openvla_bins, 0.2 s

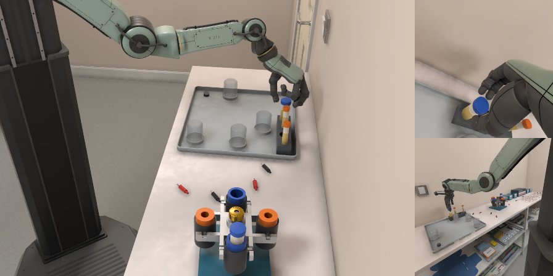R 258 -127 1479, 0 81 58, 95 19 -26, 45, tips 20 24 148, 31 88 150, 8 89 150, -13 48 80. Base. Camera 883, 0 -81 -58

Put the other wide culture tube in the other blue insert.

128 128 128 128 128 128 83 128 131 128 128 125 128 128 124 128 128 128 128 128 128 128
